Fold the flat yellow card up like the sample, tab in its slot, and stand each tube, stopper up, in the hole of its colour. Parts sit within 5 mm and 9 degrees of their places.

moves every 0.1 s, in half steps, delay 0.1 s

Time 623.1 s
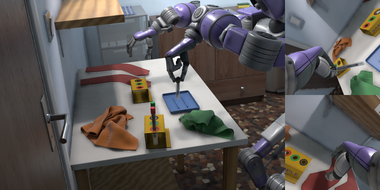C526 R485628622472596499404472496057t515511624i521583625m504583625r488583622e577601675 L520618526500592461600502504004t516466625i516440626m506455564r490457557e574580476

L465478481460502499500t501489496i501511496m500500499r500500499
L461488483460502499500t501487496i502513496
L459494483460502497500t501486496i502515495
L457498482462502499500t502484495i503516494
L449504484466502499500t502482494i503518493
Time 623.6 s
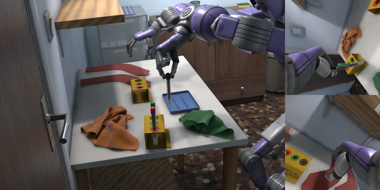C526 R485628623472596499404472496057t515511624i521583625m504583625r488583622e577602675 L510612519501569428600500502003t516466625i516441626m506455563r490457556e571573490

L445510483470502500500
L453514486478502498500
L463512491488502499500e487528515
L478506496496502502500t501485495i502515495
L494504498t501490497i502509497
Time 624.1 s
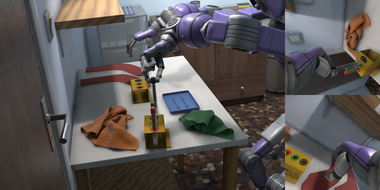C526 R485628622472596499404472496057t515511624i521583625m504583625r488583622e577602675 L498614515501553415600499501003t516465625i516441626m506455563r490457556e567578497

Lt500492498i501508498
Li501508497
hold
Lm500500501
L502502502
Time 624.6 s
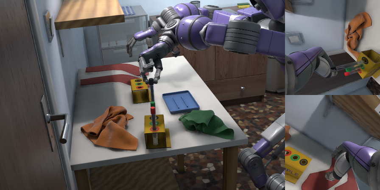C526 R485628622472596499404472496057t515511624i521583625m504583625r488583622e577602675 L498614515501553415600500501003t516466625i516440625m506455563r490457556e567578497

L502506504500500502500e496510500
L501508506e494520498
L501510506500500504500e494518500
L502508504e496512500
hold
